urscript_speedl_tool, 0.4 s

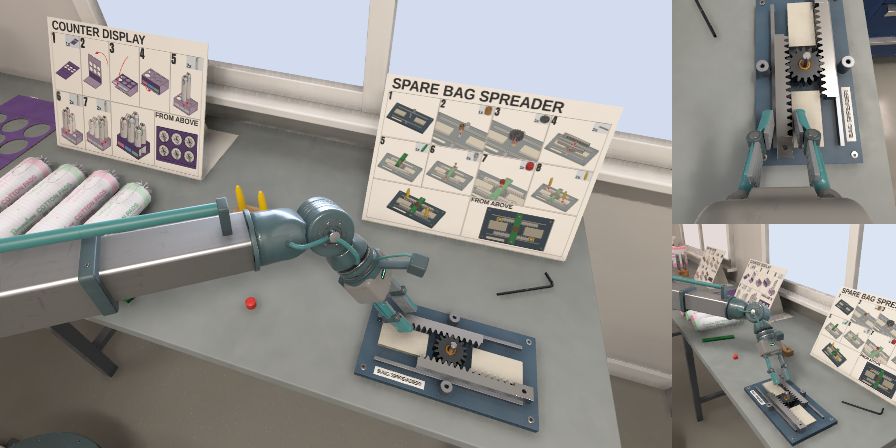R 126 576 304, 60 78 -19, -30 0 -95, 27. Base. Camera 617, 1 75 66, 100 -2 0

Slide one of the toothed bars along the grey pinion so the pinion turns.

speedl(in_tool([-0.001, -0.002, 0.000, 0.00, 0.00, 0.00]), a=5)
rq_move(229)
set_base([0.000, 0.000, 0.000])
